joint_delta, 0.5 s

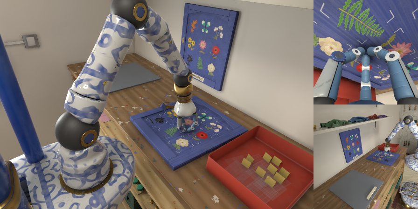R joints -13 29 -8 115 -7 31 0, 502 18 31, 12 -11 -99, 97 21 9, 7, tips 0 -11 147, 10 6 147, -10 6 147. Torso joints 493. Base. Camera -29 -462 593, 51 68 -53, 81 -59 3

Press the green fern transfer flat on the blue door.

R494501499510498489506501t500499500i500499500m500500500 B500500500
